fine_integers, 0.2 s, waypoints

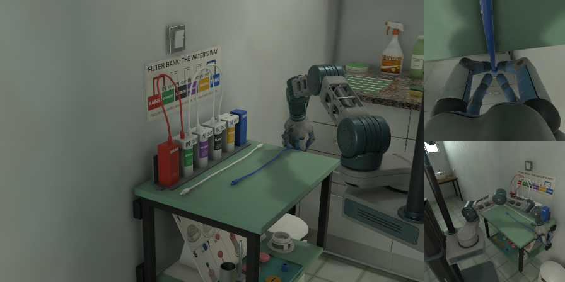R 617 -169 -23, 16 -34 -93, 81 -49 32, 20, tips 0 -20 158, 21 0 158, 0 19 158, -19 0 158. Camera -655 1367 719, 72 -61 -34, -65 -76 1
61675,-16885,-2257,24272,13077,-252,2001,0,-1976,15778,2066,0,15766,0,1925,15769,-1874,0,15775

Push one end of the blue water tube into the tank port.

61673,-16888,-2258,24273,13077,-253,1283,0,-1976,15678,2066,0,15666,0,1325,15769,-1274,0,15775
